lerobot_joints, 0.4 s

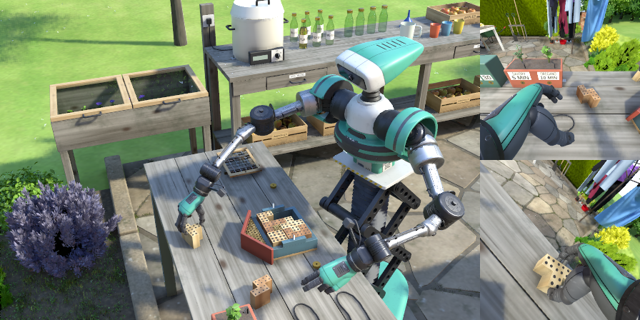R joints 87 20 -100 42 75 -43 32, 728 -189 62, 0 -1 -100, 100 0 0, 54, tips 16 11 124, 24 80 125, 6 80 125, -10 40 61, -21 40 56. L joints 46 56 -28 73 92 -59 7, 605 351 147, 1 -58 -81, -100 -1 -1, 73, tips 15 -2 124, 24 -90 125, 6 -91 125, -10 -40 66, -21 -39 60. Torso joints 278. Base. Camera 1414 1174 1263, -48 -71 -52, -82 57 -4
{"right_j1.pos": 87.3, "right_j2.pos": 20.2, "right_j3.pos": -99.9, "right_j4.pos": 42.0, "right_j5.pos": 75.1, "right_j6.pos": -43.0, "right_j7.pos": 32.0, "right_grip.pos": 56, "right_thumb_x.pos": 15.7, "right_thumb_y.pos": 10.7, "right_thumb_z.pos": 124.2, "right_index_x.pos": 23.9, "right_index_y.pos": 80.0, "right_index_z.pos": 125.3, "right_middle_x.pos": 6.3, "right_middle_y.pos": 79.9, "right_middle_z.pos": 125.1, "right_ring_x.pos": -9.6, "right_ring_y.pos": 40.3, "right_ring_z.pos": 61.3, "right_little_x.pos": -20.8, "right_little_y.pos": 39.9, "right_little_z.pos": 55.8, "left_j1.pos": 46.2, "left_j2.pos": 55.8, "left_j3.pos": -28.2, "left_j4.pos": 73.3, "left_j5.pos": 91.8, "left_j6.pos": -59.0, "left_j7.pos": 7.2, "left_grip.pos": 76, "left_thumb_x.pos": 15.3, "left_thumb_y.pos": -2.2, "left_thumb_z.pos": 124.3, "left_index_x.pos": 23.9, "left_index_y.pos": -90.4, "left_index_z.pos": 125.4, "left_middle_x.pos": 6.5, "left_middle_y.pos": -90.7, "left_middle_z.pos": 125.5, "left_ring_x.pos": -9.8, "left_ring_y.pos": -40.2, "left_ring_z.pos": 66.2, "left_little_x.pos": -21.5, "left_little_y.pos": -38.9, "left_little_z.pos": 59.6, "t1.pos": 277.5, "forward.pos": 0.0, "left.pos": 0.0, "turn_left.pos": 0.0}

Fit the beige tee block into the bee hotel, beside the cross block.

{"right_j1.pos": 88.1, "right_j2.pos": 20.9, "right_j3.pos": -99.8, "right_j4.pos": 43.6, "right_j5.pos": 74.6, "right_j6.pos": -43.8, "right_j7.pos": 32.8, "right_grip.pos": 41, "right_thumb_x.pos": 15.7, "right_thumb_y.pos": 26.0, "right_thumb_z.pos": 123.2, "right_index_x.pos": 23.5, "right_index_y.pos": 72.4, "right_index_z.pos": 124.5, "right_middle_x.pos": 6.1, "right_middle_y.pos": 71.1, "right_middle_z.pos": 123.4, "right_ring_x.pos": -9.6, "right_ring_y.pos": 41.3, "right_ring_z.pos": 56.6, "right_little_x.pos": -20.8, "right_little_y.pos": 40.4, "right_little_z.pos": 52.3, "left_j1.pos": 46.1, "left_j2.pos": 55.8, "left_j3.pos": -28.2, "left_j4.pos": 73.4, "left_j5.pos": 91.8, "left_j6.pos": -59.0, "left_j7.pos": 7.2, "left_grip.pos": 77, "left_thumb_x.pos": 15.5, "left_thumb_y.pos": -2.4, "left_thumb_z.pos": 124.3, "left_index_x.pos": 23.8, "left_index_y.pos": -90.6, "left_index_z.pos": 125.4, "left_middle_x.pos": 6.4, "left_middle_y.pos": -90.4, "left_middle_z.pos": 125.5, "left_ring_x.pos": -9.8, "left_ring_y.pos": -39.9, "left_ring_z.pos": 65.6, "left_little_x.pos": -21.3, "left_little_y.pos": -38.8, "left_little_z.pos": 59.6, "t1.pos": 277.6, "forward.pos": 0.0, "left.pos": 0.1, "turn_left.pos": 0.0}
